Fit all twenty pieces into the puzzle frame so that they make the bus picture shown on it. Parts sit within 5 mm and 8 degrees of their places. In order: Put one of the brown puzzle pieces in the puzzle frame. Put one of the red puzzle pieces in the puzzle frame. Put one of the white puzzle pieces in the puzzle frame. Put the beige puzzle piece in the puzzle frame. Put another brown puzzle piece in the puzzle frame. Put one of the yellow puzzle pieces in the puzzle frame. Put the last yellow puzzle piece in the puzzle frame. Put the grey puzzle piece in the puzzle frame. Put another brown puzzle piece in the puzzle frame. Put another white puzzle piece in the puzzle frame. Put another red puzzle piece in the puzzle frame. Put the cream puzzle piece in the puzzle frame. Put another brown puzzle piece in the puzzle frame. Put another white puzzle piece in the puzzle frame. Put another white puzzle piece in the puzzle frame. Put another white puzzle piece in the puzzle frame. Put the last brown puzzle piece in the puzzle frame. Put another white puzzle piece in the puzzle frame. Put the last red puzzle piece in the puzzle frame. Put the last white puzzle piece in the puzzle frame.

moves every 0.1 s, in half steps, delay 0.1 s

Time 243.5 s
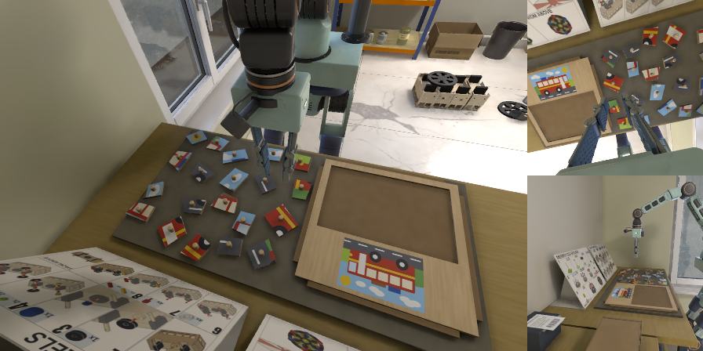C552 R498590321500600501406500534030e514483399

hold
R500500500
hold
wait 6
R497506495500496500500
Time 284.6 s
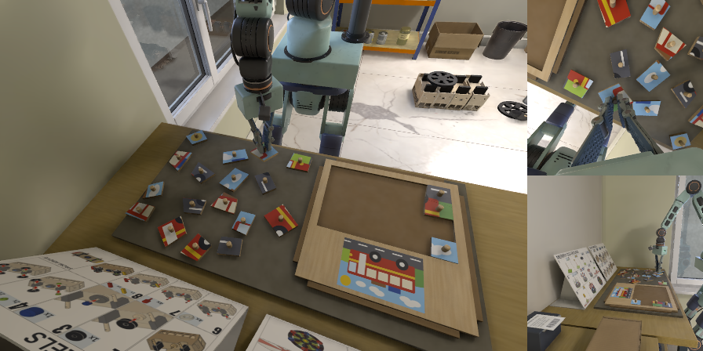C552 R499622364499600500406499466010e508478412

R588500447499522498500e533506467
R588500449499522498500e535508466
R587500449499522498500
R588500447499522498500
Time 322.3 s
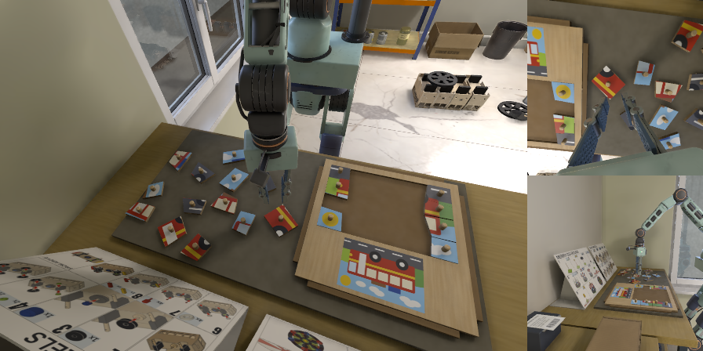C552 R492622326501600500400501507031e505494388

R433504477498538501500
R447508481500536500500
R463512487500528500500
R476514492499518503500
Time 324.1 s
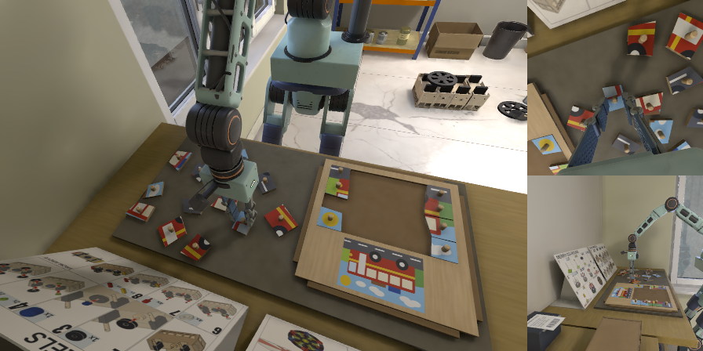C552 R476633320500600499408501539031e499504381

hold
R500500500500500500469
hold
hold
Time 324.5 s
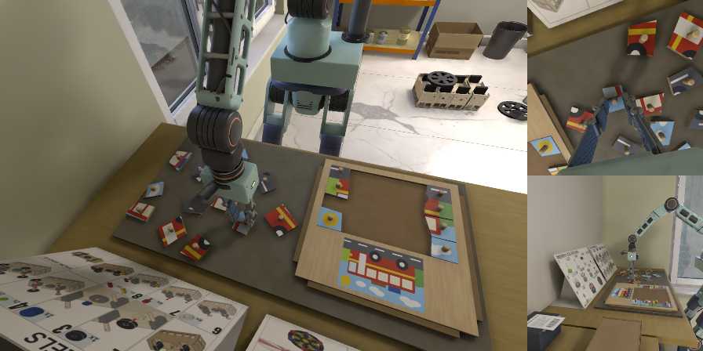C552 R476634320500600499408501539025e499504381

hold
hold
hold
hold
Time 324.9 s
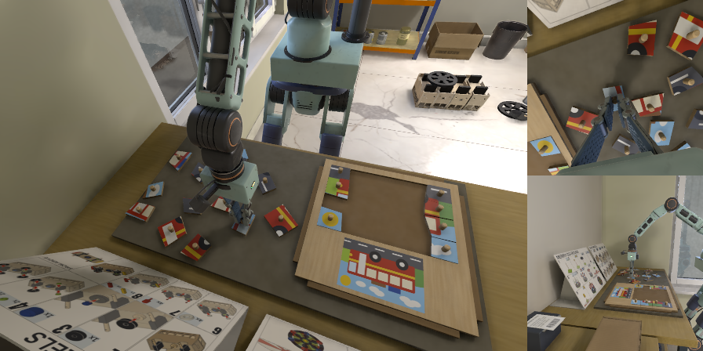C552 R476634320500600499408501539011e499504381

hold
R500488500
R503474501
R507464501500494500500
R512462501500486500500
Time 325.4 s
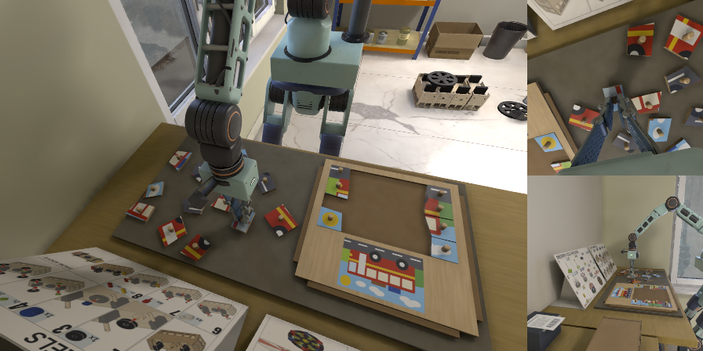C552 R477628320500600499407501536011e500501383

R520468504500476500500
R529474506500466500500
R538480506500464500500
R546486507500464500500
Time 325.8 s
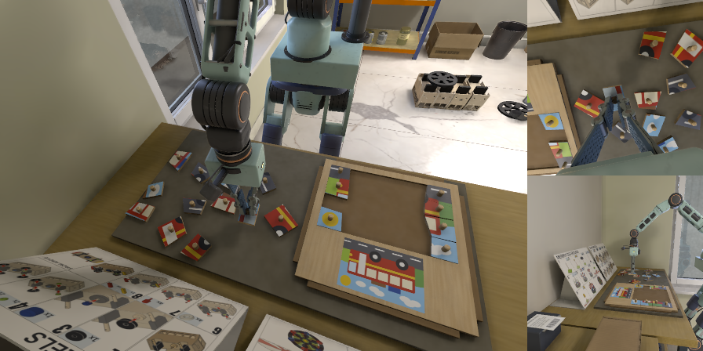C552 R483623321500600499401501515011e502497387

R553494508500462500500
R555498509502462499500
R557498508500464500500
R555500509500464500500
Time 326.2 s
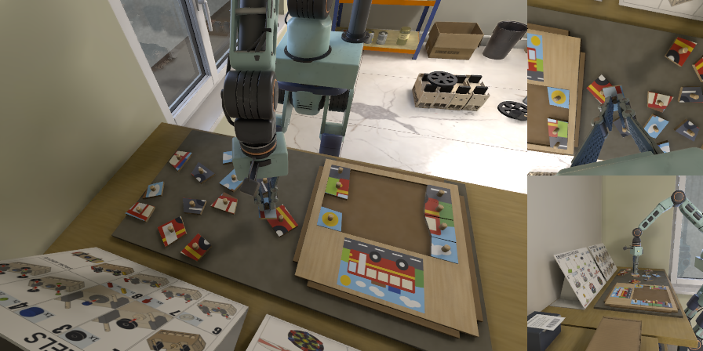C552 R495622323500600499401500487011e505494388

R556500511500462500500
R555500509500462500500
R555500509500464500500
R557500508502464499500
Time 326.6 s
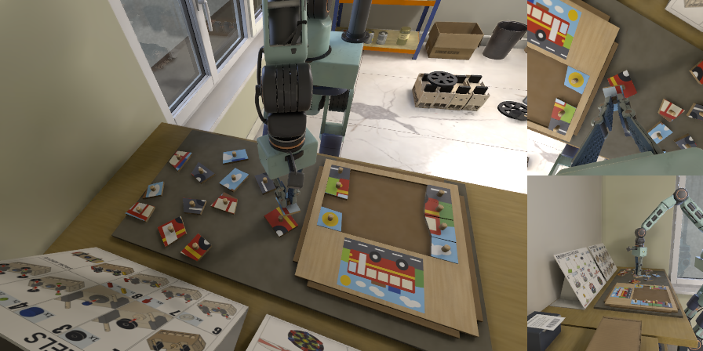C552 R507622325500600499409500459011e509492389

R557500508500462500500
R555500509500464500500
R555500509500464500500
R555500509500464500500
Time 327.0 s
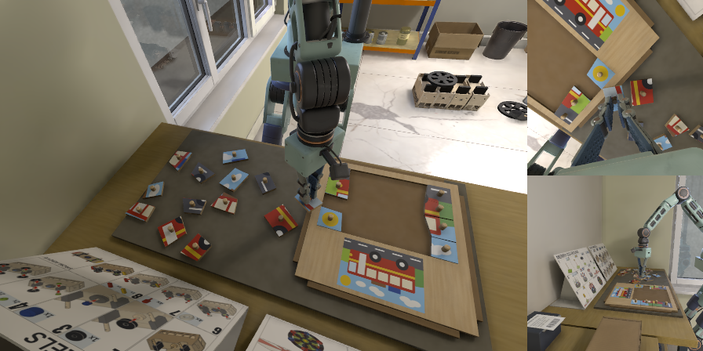C552 R520622327500600499424500435011e512490390

R553504508500464500500
R550508507499464498500
R541516507500464500500
R534520506500464500500
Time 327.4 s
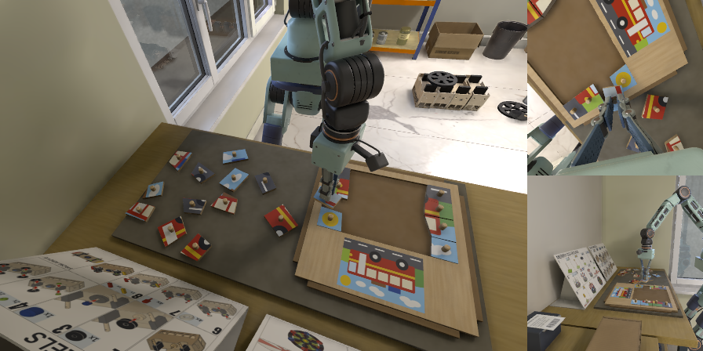C552 R530624329500600499445500416011e515491388

R524524504500472500500
R516524501499482498500
R509518500499490498500
R502512499
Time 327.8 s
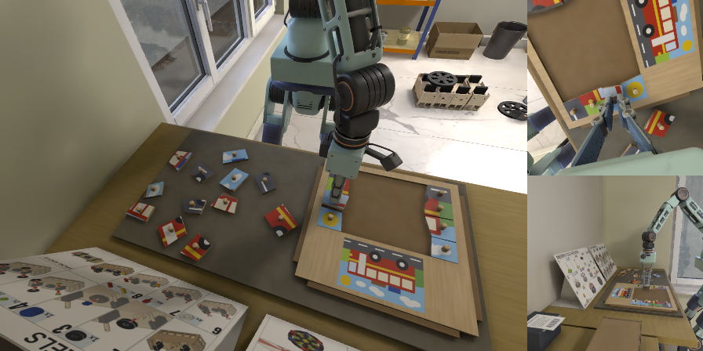C552 R534628329501600499459500409011e515493385

hold
R498502501
hold
hold
R500500500501500502500
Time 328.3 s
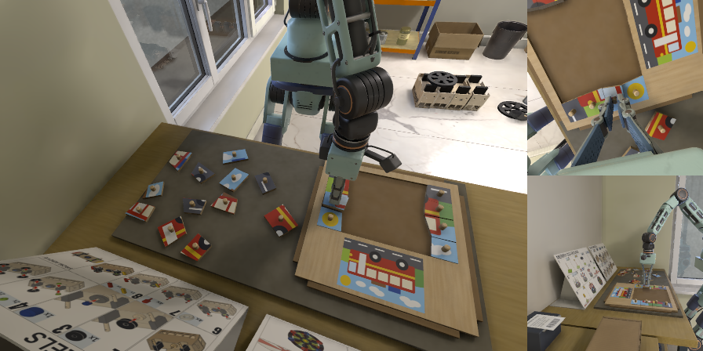C552 R534629329501600499459499409011e515494385

hold
hold
hold
R500502500
R501506502
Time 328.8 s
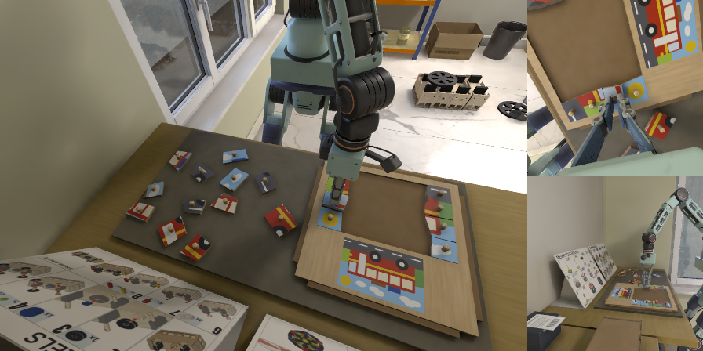C552 R534629329500600499459499409011e515494385

R502508504
R501510502
R500510500
R500510500
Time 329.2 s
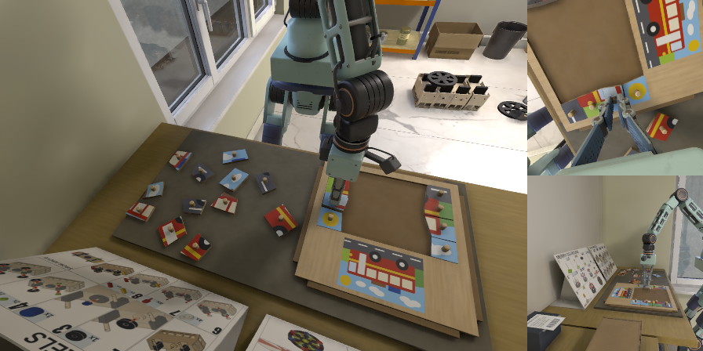C552 R534631329500600499459500409011e515495384

R498506501
hold
R498502501500500500520
hold
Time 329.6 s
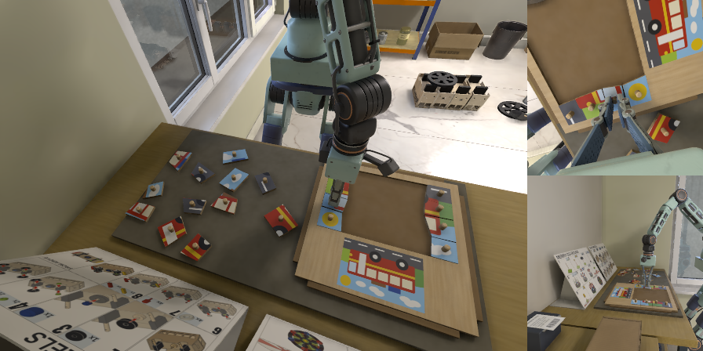C552 R534632329500600499459499409011e515495383

hold
hold
hold
hold
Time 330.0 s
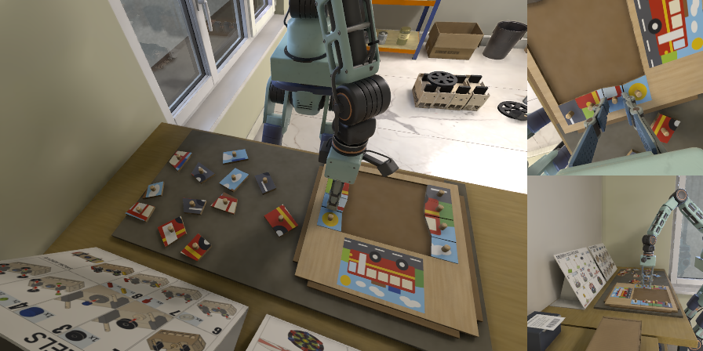C552 R534633330500600499459500409031e515495383

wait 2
R500488500
R498478501500502500500
R489470505500508500500
R479468508500514500500
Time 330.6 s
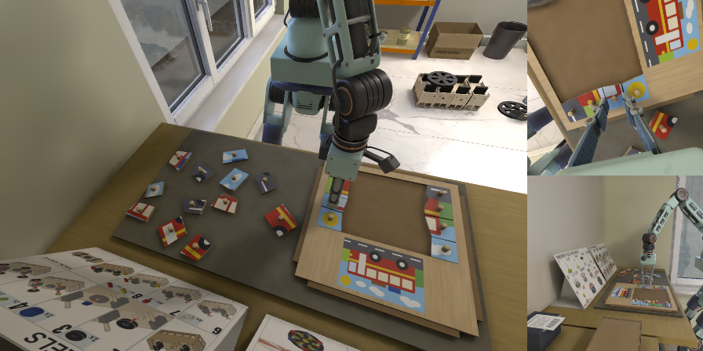C552 R532628330500600499455499410031e515493386

R462470514500524500500
R449476518500532500500
R432484524500536500500
R416490529502538499500
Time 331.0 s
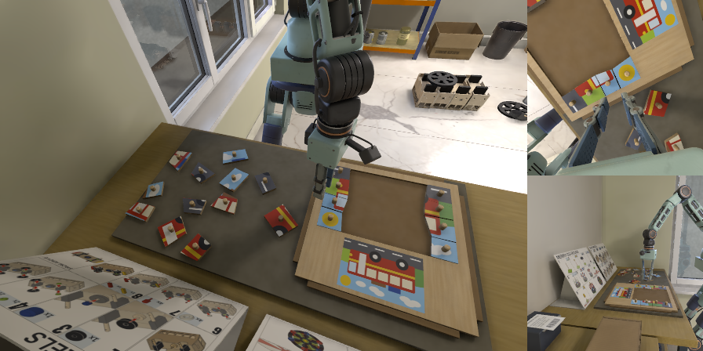C552 R522623334500600499438499422031e512488393

R407494533502538499500
R402498536500538500500
R403500538500536500500
R404502535500536500500
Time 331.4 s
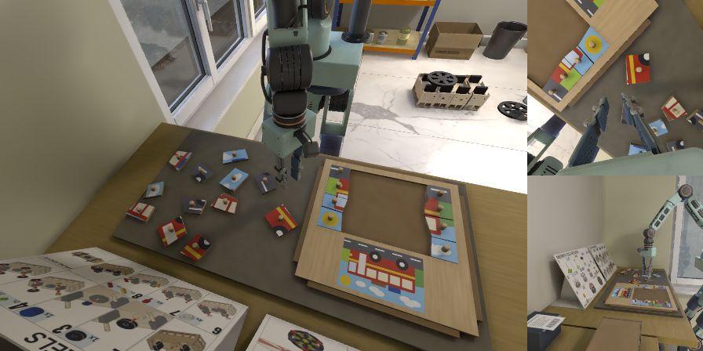C552 R501622342501600499418500443031e505486399

R403502533500536500500
R402500536502538499500
R404500535502536499500
R404502535501536502500
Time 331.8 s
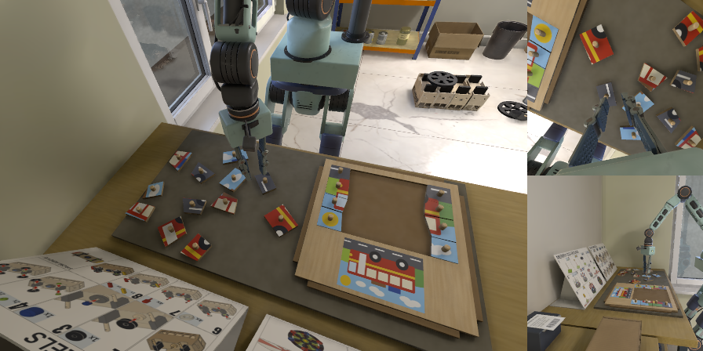C552 R480623350501600499405501468031e498486404

R402502536501538502500
R404500535501538502500
R407500533500536500500
R414502533500536500500
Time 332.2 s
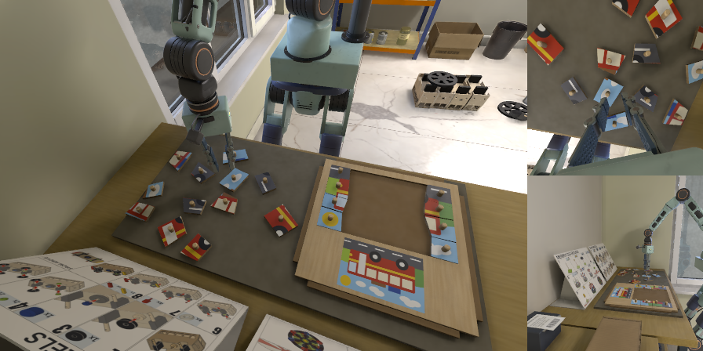C552 R456623359501600499400501500031e490488407

R426506527501536502500
R442510521501536502500
R460512515500528500500
R472512511500518500500
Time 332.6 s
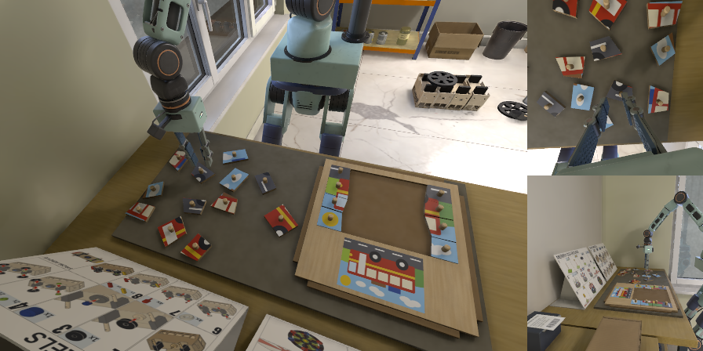C552 R445625363501600499402501522031e485491407

R487510504
R498506501501502502500
hold
hold
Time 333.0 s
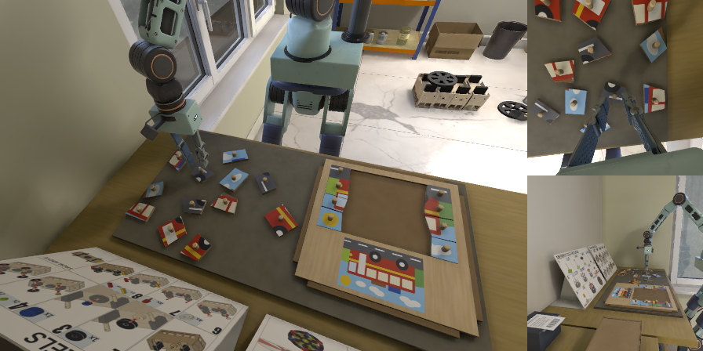C552 R444626363500600499403501526031e484492406

hold
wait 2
R500514500
R500526500
R499532498
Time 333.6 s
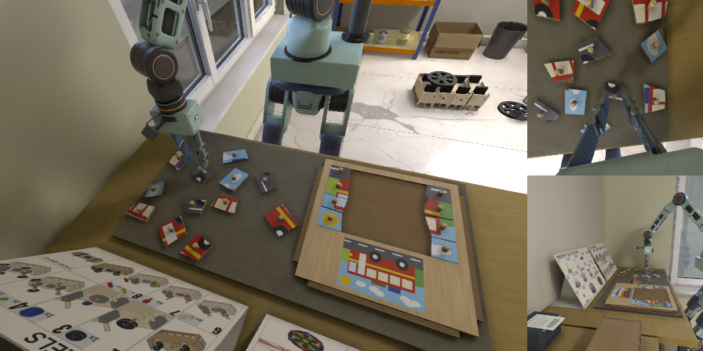C552 R444628363500600499403500526031e483493405

R499530498
R500522500
R500512500
hold
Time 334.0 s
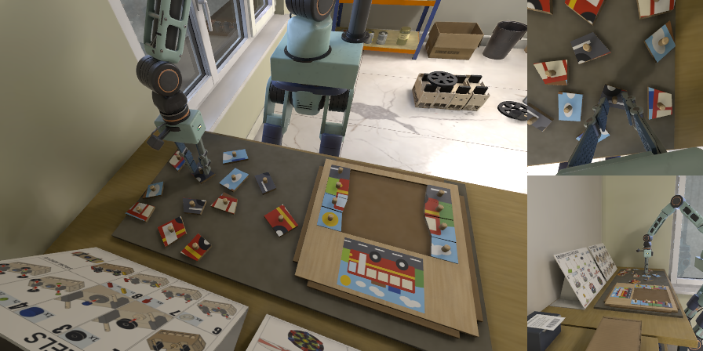C552 R443634363500600500403500526031e481496403

R500502500
R500500500500500500469
hold
hold
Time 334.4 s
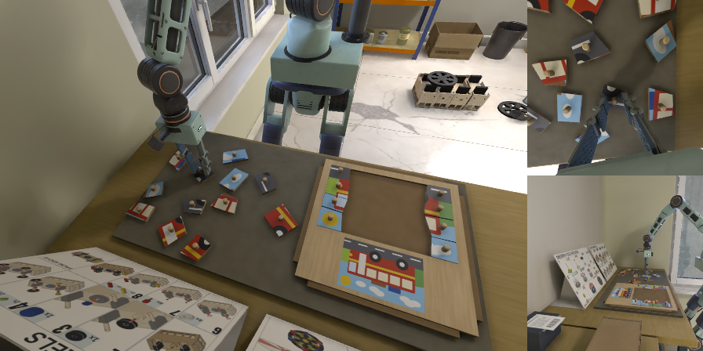C552 R443634363500600500403500526025e481496403

hold
hold
hold
hold
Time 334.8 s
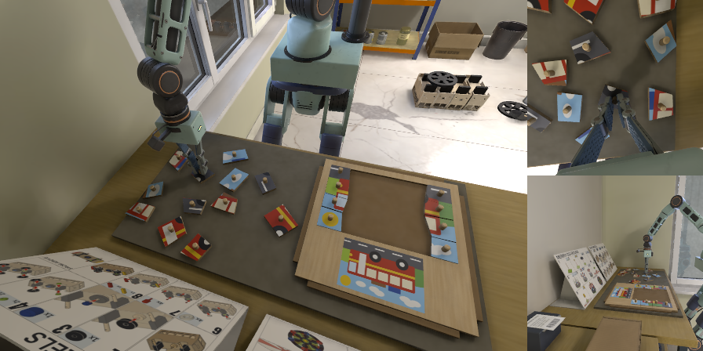C552 R443634363500600500403500526011e481496403

hold
R500488500
R503476501
R511466499
R522464496500498500500
